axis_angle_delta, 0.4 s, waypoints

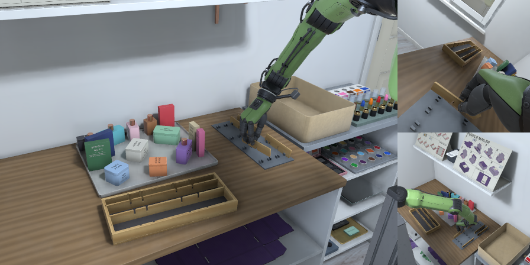R 29 -576 65, -1 2 -100, 97 26 0, 0, tips 14 40 125, 21 55 126, 4 55 127, -10 40 66. Base. Camera 605 319 662, -34 -81 -48, -93 38 2

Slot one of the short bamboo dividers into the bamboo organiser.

position: 15.4 7.0 1.2; rotation: 0.04 -0.01 1.00 7.2; gripper: 0.0; thumb: 0.0 0.6 -0.2; index: 0.0 -0.4 0.0; middle: 0.0 -0.3 -0.1; ring: 0.0 0.0 0.0
base: 0.0 0.0 0.0
